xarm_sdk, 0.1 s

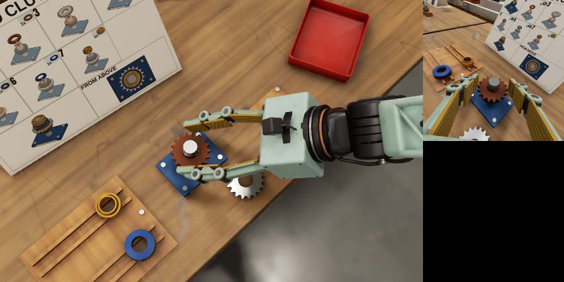R 983 52 97, 63 53 -57, 65 -76 0, 77. Camera 753 228 930, 25 -24 -94, -68 -74 1
arm.set_servo_cartesian([982.8, 52.2, 96.8, 179.7, -55.2, 40.7])
arm.set_gripper_position(372)

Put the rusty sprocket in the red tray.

arm.set_servo_cartesian([982.7, 52.6, 120.5, 179.8, -54.9, 40.7])
arm.set_gripper_position(325)
